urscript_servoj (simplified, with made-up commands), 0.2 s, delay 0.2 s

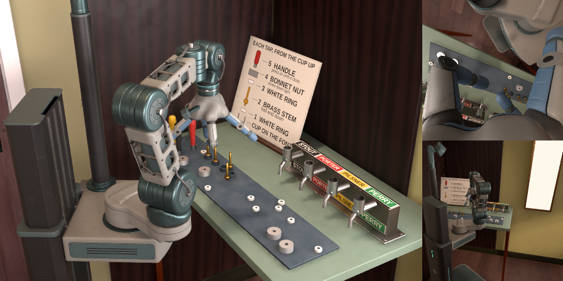R joints 41 -105 -26 118 1 89 -40, 276 71 244, 0 0 -100, -22 98 0, 26, tips 0 -22 126, 123 0 139, 0 23 126, -123 0 139. Torso joints 554. Base. Camera 382 -1356 1011, -6 88 -46, 100 6 -2
servoj([0.7234, -1.8346, -0.4555, 2.0539, 0.0191, 1.5483, -0.7017])
rq_move(214)
set_thumb([0.000, -0.022, 0.126])
set_index([0.123, 0.000, 0.139])
set_middle([0.000, 0.023, 0.126])
set_ring([-0.123, 0.000, 0.139])
set_torso([0.554])
set_base([0.000, 0.000, 0.0000])

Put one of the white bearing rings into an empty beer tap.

servoj([0.6114, -1.8604, -0.3273, 2.0871, -0.0131, 1.3795, -0.5881])
rq_move(211)
set_thumb([0.000, -0.024, 0.127])
set_index([0.124, 0.000, 0.139])
set_middle([0.000, 0.024, 0.127])
set_ring([-0.124, 0.000, 0.139])
set_base([0.000, 0.000, 0.0001])
